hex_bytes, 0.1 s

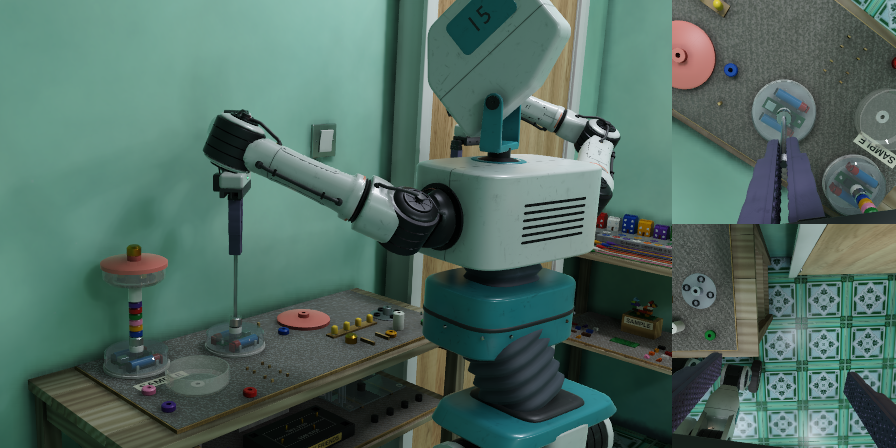R 357 305 1845, 0 100 0, 81 0 59, 128. L -199 391 1527, 0 100 0, -2 0 -100, 7. Base. Camera 621, 1 21 98, 100 -3 0

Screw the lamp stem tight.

8008008008008008000008038048007FF7FFAB0FFF800800800
